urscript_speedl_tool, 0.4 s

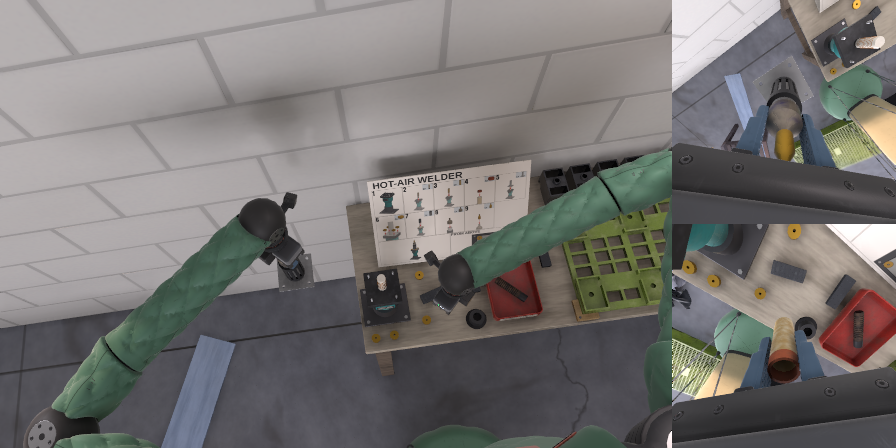R 126 1432 366, 0 100 0, 62 0 78, 26. L -247 1185 407, 1 100 1, 79 0 -62, 37. Camera 1621, -11 92 37, 99 11 0

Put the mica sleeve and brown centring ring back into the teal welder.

speedl(in_tool([0.117, -0.054, -0.190, 0.00, 0.00, 0.00]), a=5) # right
rq_move(227) # right
speedl(in_tool([0.002, -0.002, 0.001, 0.00, 0.00, 0.00]), a=5) # left
rq_move(188) # left
